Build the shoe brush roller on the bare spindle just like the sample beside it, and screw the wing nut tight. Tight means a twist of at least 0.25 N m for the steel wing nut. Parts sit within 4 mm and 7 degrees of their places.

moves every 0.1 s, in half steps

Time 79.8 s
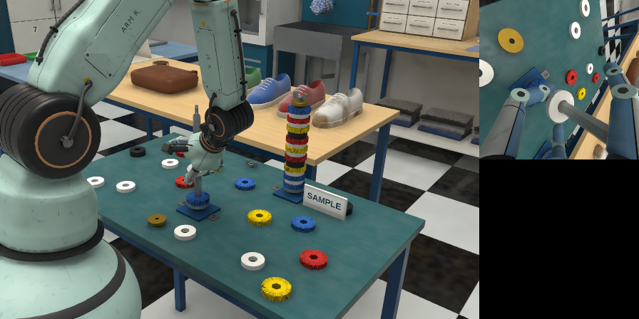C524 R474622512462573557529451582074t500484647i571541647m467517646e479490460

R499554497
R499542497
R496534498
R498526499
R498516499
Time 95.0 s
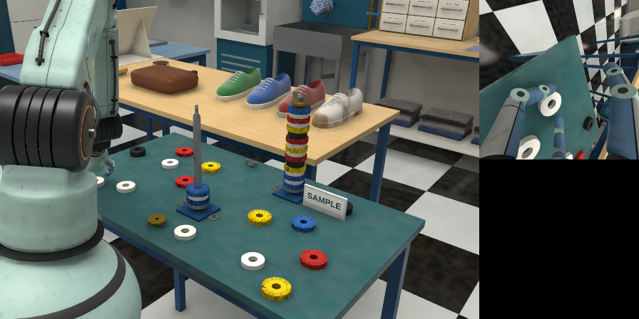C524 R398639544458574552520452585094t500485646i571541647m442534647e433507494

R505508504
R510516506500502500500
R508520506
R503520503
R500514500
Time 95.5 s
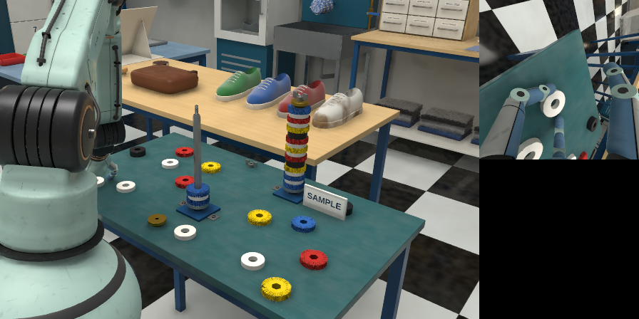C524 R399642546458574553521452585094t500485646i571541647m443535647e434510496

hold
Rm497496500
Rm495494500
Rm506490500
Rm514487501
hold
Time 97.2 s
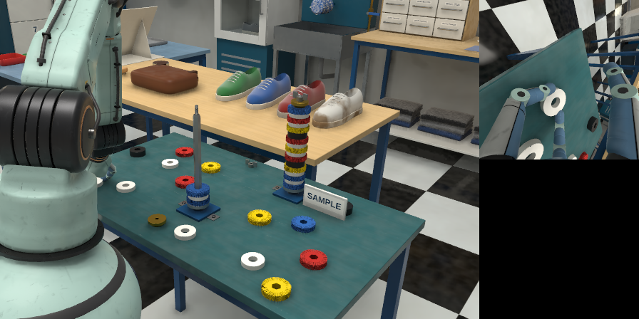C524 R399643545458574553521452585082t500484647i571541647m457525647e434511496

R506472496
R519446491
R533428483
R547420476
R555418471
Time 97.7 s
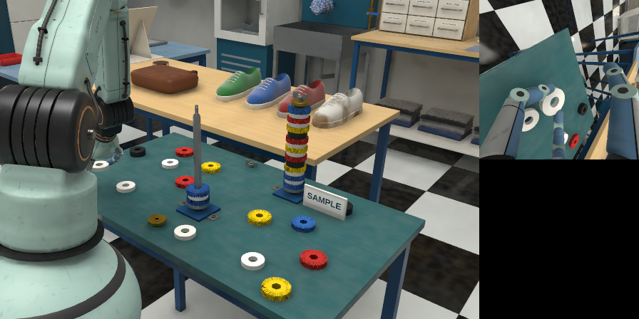C524 R407626541458574553521452585082t500483647i571541647m457523647e439497487

R560420469
R563424468t500502499m509493499
R568424467t500504498m510491499
R569426468t500505497m510490498
R570428466t500508496m510491498
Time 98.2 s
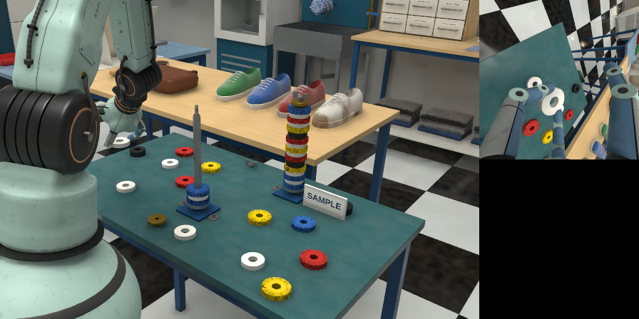C524 R425605532458574553521452585082t500483647i571541647m458522647e448480466

R570428466t500509496
R570430466t500510496
R572430467
R574430468
R572430467
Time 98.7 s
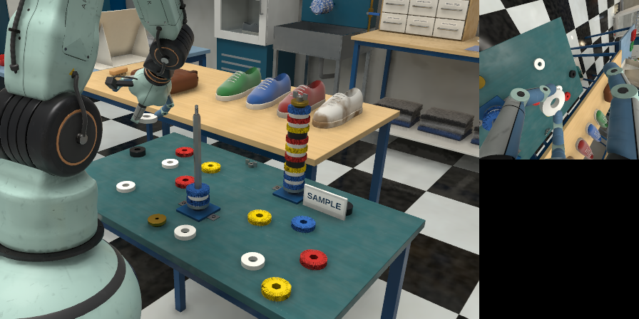C524 R444585523458574553521452585081t500486646i571541647m456522647e450470444

R572430467
R574432468
R580444468
R583456467
R574476472
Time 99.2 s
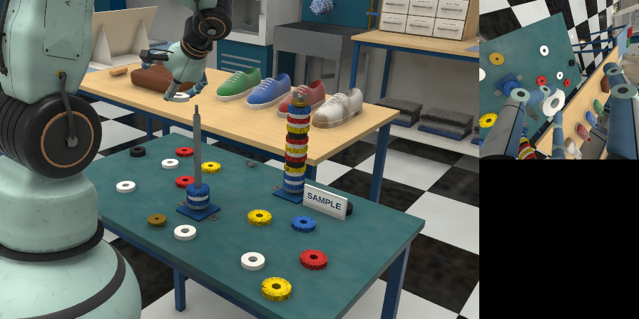C524 R465570514458574552521452585081t500486646i571541647m456522647e448466433

R559494479
R540504486
R523506492501500498500
R510504496
R505502498
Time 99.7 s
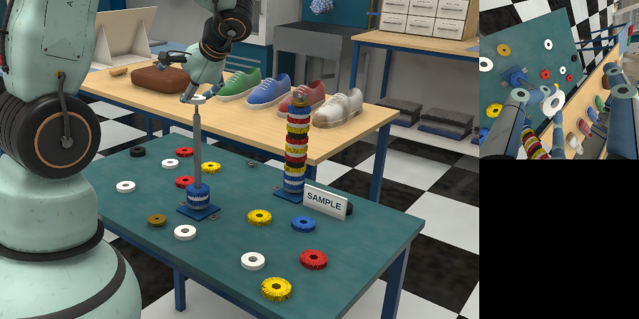C524 R473571511458574553521451585081t500486646i571541647m456522647e451467434

hold
hold
hold
R500502500501498498500
R500506500502494494500
R502512501506490492500
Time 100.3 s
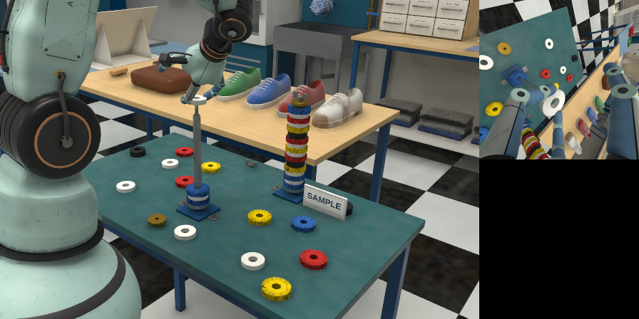C524 R473572511459574552518450585081t500486646i571541647m456522647e451467434

R501520503508488492500
R500532500504492495500
R500542500
R500538500
R500532500
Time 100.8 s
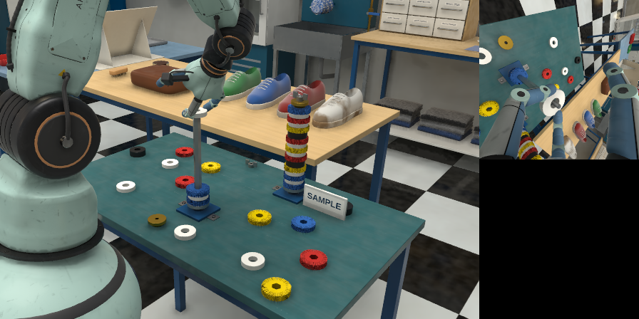C524 R473580511458574552511447584081t500486646i571541647m456522647e456469438

R500528500
R500532500
R500550500
R500570500
R500582500
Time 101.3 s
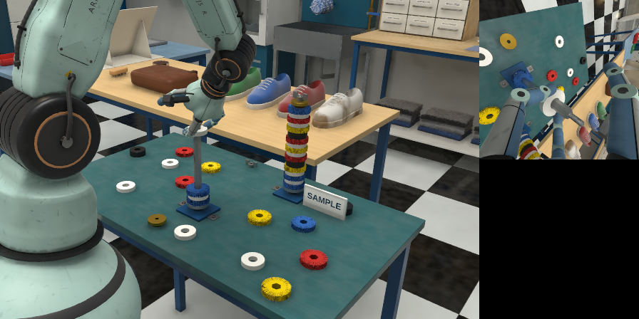C524 R473593511458574553511447584081t500486646i571541647m456523647e463474445

R502588501
R501592498
R501592498
R500586500
R500580500
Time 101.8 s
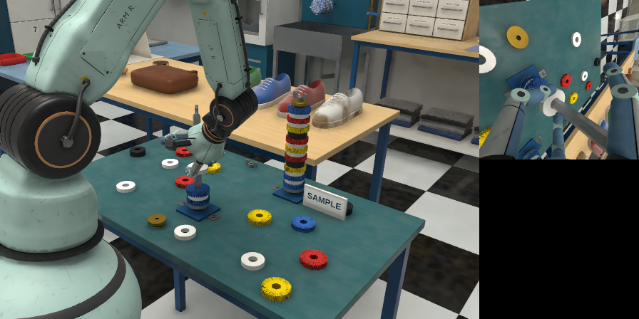C524 R474617512458574553512447584081t500486646i571541647m456522647e478488459

R498562499500498500500
R499538497
R499516497
hold
R498500499
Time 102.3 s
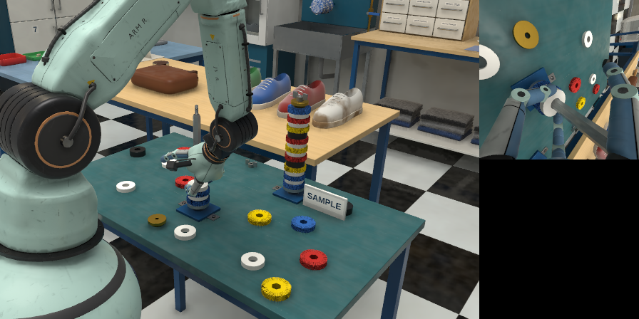C524 R473627511458574552511447584081t500487645i571541647m456523647e483496464

hold
Rt500497502m490506500
Rt500494503m484509499
Rt500492503m484509498
Rt500491503m487507498
Rt500491503m496502500
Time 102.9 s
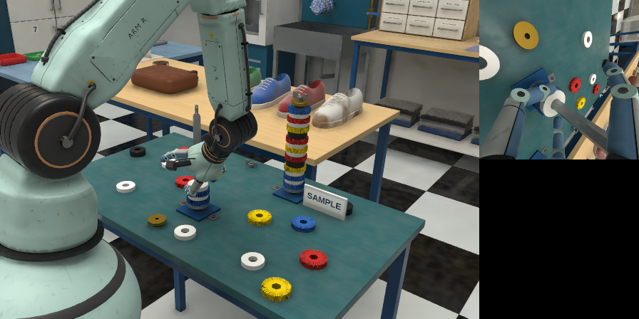C524 R473626511458574552511447584095t500485647i571541647m439532646e483495464

Rt500491503m501499501
Rt500491503m504498501
Rt500491503
hold
Rt500493503
hold
Rt500494502
Rt500495502
Rt500496502
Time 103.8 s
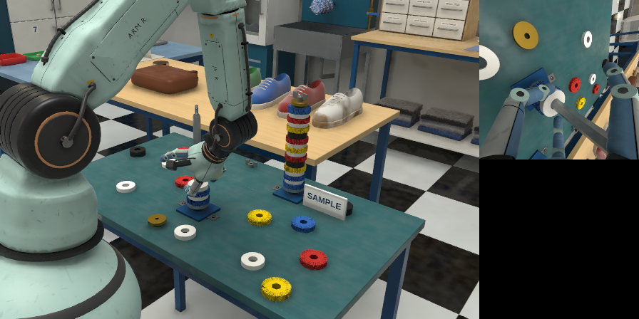C524 R473626511458574552511447584094t500485647i571541647m441532647e483495464

R497502497t500496502
R496502494t500497501
R505494489
R518482482t500502499m501501500
R538466466
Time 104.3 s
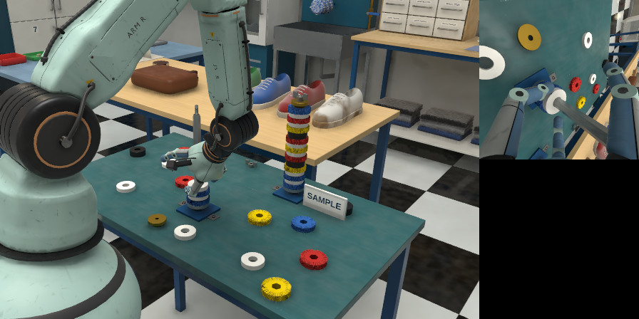C524 R474625509458574552511447584096t500482648i571541647m441532647e483494462

R557456452t500502499m501502500
R571456447
R582464454
R586488479497500501500
R586512512497498501500
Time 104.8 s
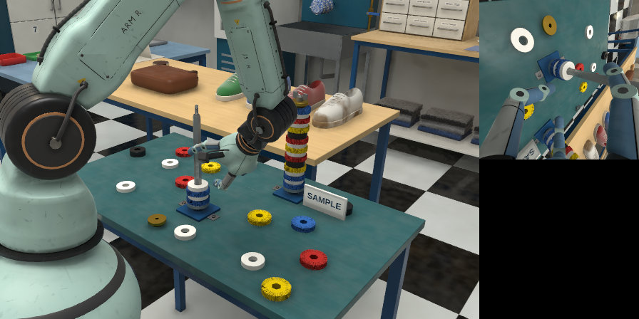C524 R494616498458574552511447584094t500484647i571541647m442534647e487490450

R573532549497498503500
R555538577
R528534596497504501500
R504526606499506502500
R481518605500506500500
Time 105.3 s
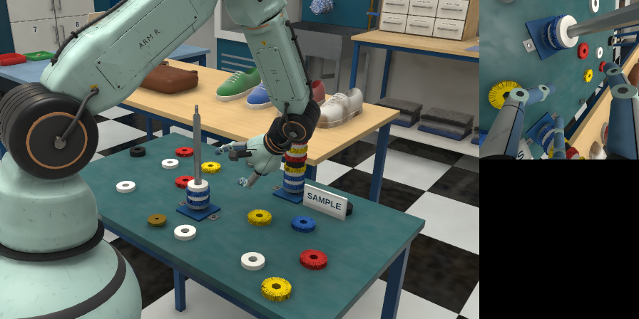C524 R505624518456574550513450586094t500484647i571541647m442534647e494503461

R466516605500506500500
R454516600500506500500
R447516597500506500500
R441518595500506500500
R439522591
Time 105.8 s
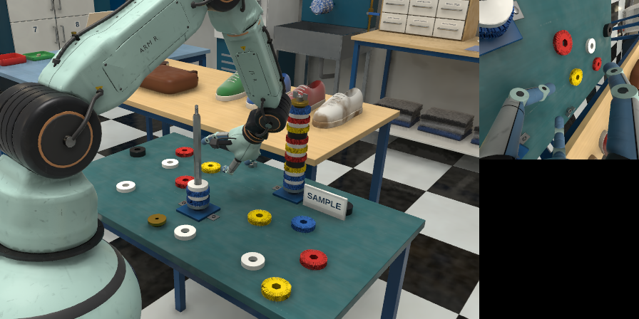C524 R493628544458575551517451586094t500484647i571541647m442534647e487510475

R437526589502504501500
R439528585502504501500
R447528576
R457526562500502500500
R472520541
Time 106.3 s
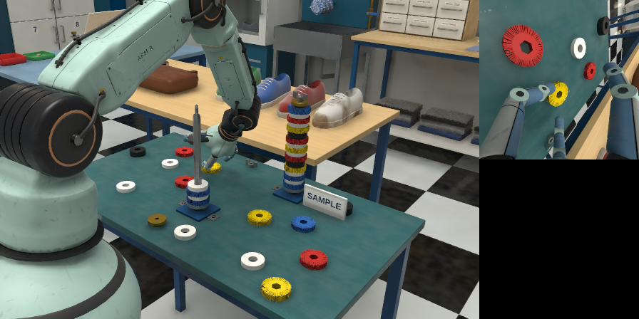C524 R479636565458575552518451585094t500484647i571541647m442534647e479519487

R484514524502502501500
R492508514
R495504507
hold
hold
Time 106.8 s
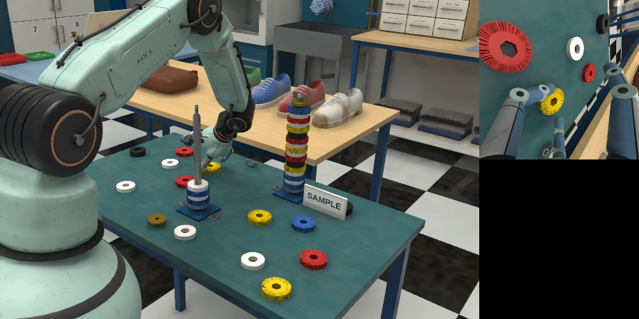C524 R477638569458574552519451585094t500484647i571541647m442534647e478522489

R500500500
hold
R499502502
R500508506
R498516510
R499522508
R500522504
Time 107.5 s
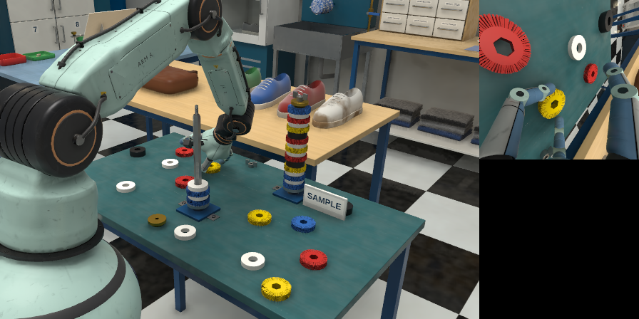C524 R477641570458574552519451585094t500484647i571541647m442534647e478525490

R499514502
R500504500
Rm499499500
Rm498498500
Rm508493500
Rm514490501
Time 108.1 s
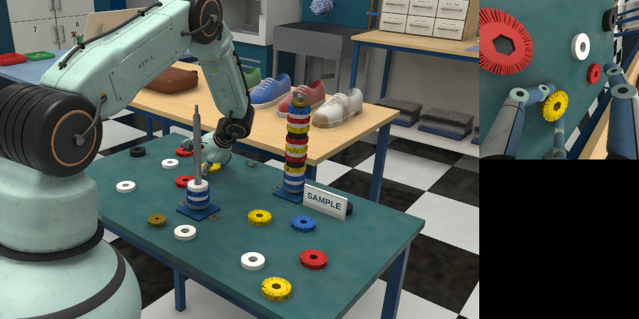C524 R477643570458574553519451585091t500484647i571541647m446531647e478526491

hold
Rt500501500
Rt500503500
Rt500505499
Rt500506499
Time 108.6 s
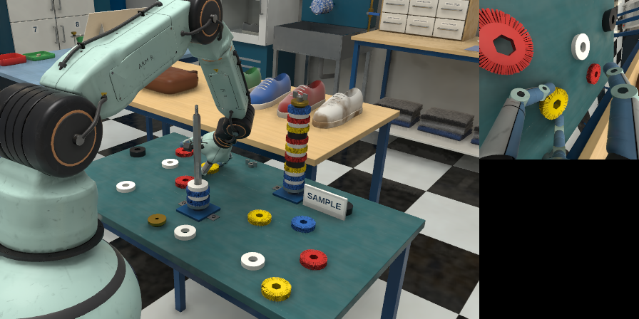C524 R477643570458574552519451585089t500484647i571541647m449530647e478526491

Rt500506498
Rt500506497
hold
hold
hold
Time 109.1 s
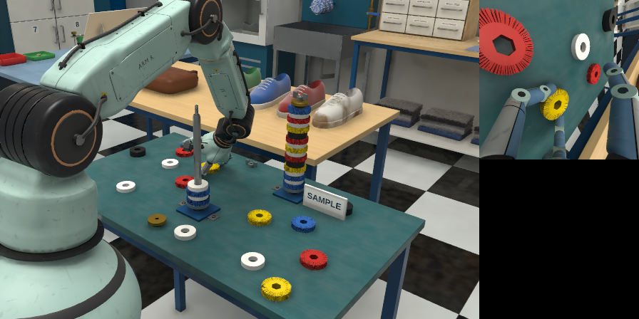C524 R477643570458574552519451585088t500486646i571541647m448531647e478527491

R500486500
R501468498500498500500
R502440490500492500500
R502420479500486500500
R502406468498482499500
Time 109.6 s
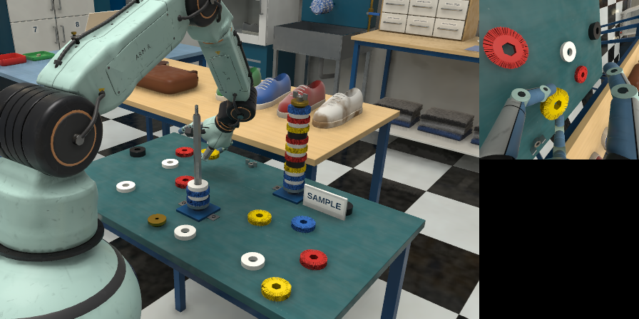C524 R477628567455574550513451586088t500486646i571541647m448531647e477518487

R502404460497478501500
R502406453499472502500
R504408448499470502500
R504408443500468500500
R502412442498466499500
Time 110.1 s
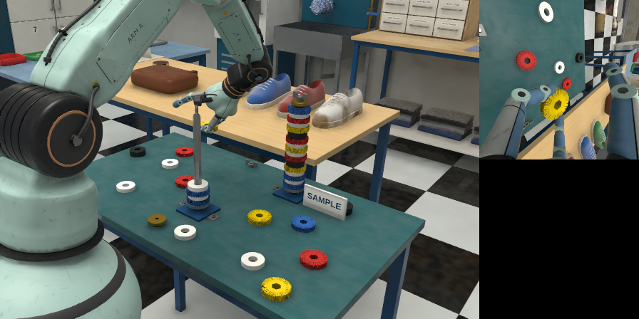C524 R477603553444574537491450586088t500486646i571541647m448531647e476501476

R502414438497462501500
R502416436497462501500
R501416434499462502500
R500418431499464502500
R499422428497468501500
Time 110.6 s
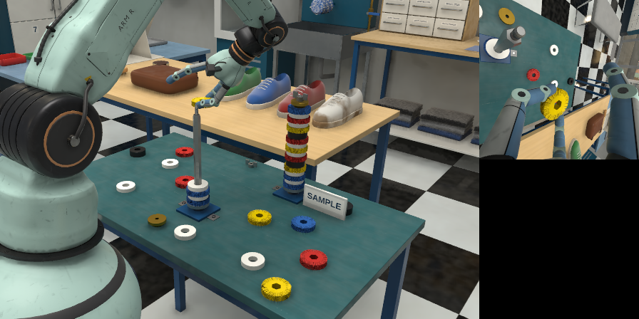C524 R477581535435574517463451579088t500486646i571541647m448531647e473490466

R497426423497474501500
R497442412499484502500
R497458408499490502500
R497480417
R497500434498496499500
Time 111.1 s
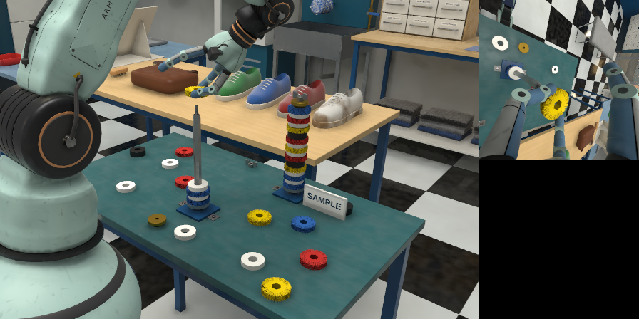C524 R477569514434574510456451575088t500486646i571541647m448531647e467478453

R498510458
R499508476
R501504487499498502500
R499502493
R499502497498498499500
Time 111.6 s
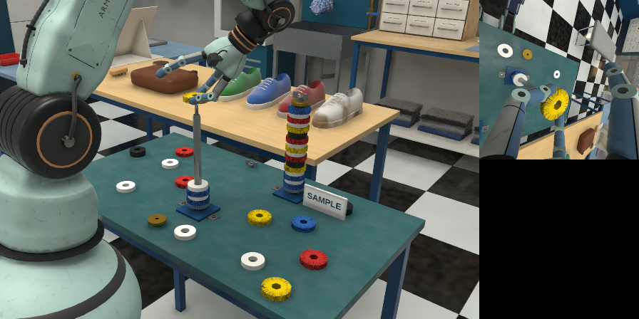C524 R476571507433574508455451574088t500486646i571541647m448531647e466477450

hold
hold
R500506500504500500500
R501516498507500499500
R501532498505500498500
